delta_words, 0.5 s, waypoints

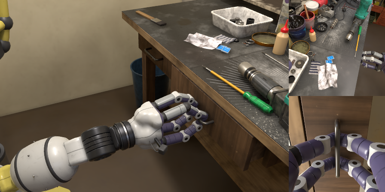R 167 578 738, 91 -1 42, 1 100 -1, 0, tips 30 -4 232, 29 3 231, -29 8 233, -29 -11 233. L 183 119 1090, 52 54 -66, -74 -10 -66, 202, tips 29 117 235, 29 -117 234, -29 -117 234, -29 117 234. Camera 619, -1 57 82, 100 1 0

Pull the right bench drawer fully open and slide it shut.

R right 40 down 2 away 16 cw 1t500517491i500476486m500470485r500529486 L right 0 tipaway 0
